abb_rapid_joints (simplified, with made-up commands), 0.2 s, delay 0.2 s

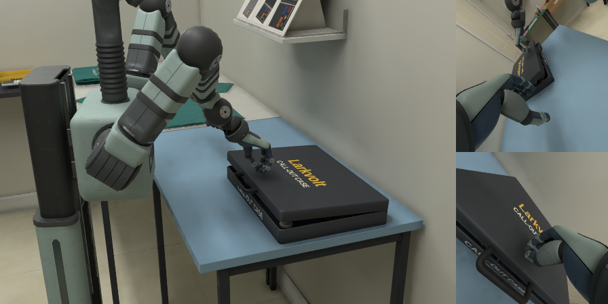R joints 143 3 66 127 56 7 19, 401 25 911, 5 0 -100, 97 24 5, 0, tips 13 38 102, 18 46 104, 3 45 104, -10 48 102. L joints 168 21 -66 127 -60 -45 -90, 296 347 929, 8 -15 -98, -49 85 -18, 52, tips 12 -7 105, 18 -72 105, 3 -72 105, -10 -72 102. Torso joints 612. Base. Camera 256 -1296 1484, 5 93 -37, 100 -6 -2
T_ROB_R: MoveAbsJ [142.7,2.7,65.9,127.3,56.0,7.3,19.4], v10, fine, tool0;
T_ROB_R: g_MoveTo 0.0;
T_ROB_R: Set_thumb [12.8,38.4,102.2];
T_ROB_R: Set_index [17.6,45.7,104.4];
T_ROB_R: Set_middle [3.2,45.0,104.0];
T_ROB_R: Set_ring [-10.2,48.1,102.0];
T_ROB_L: MoveAbsJ [167.7,20.9,-66.1,127.3,-60.1,-45.1,-90.1], v10, fine, tool0;
T_ROB_L: g_MoveTo 51.9;
T_ROB_L: Set_thumb [12.2,-7.1,104.7];
T_ROB_L: Set_index [17.8,-71.6,105.1];
T_ROB_L: Set_middle [3.3,-71.6,105.1];
T_ROB_L: Set_ring [-10.4,-72.1,102.4];
Set_torso [612.0];
Set_base [0.0,0.0,0.0];

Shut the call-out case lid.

T_ROB_R: MoveAbsJ [142.4,2.6,65.5,127.0,55.8,7.7,19.1], v10, fine, tool0;
T_ROB_R: g_MoveTo 2.5;
T_ROB_R: Set_thumb [12.9,32.1,105.0];
T_ROB_R: Set_index [17.5,47.2,105.5];
T_ROB_R: Set_middle [3.2,47.2,105.6];
T_ROB_R: Set_ring [-10.2,47.7,102.0];
T_ROB_L: g_MoveTo 52.2;
T_ROB_L: Set_thumb [12.3,-6.9,104.7];
T_ROB_L: Set_index [17.8,-71.4,105.1];
T_ROB_L: Set_middle [3.4,-71.5,105.1];
T_ROB_L: Set_ring [-10.4,-71.9,102.4];
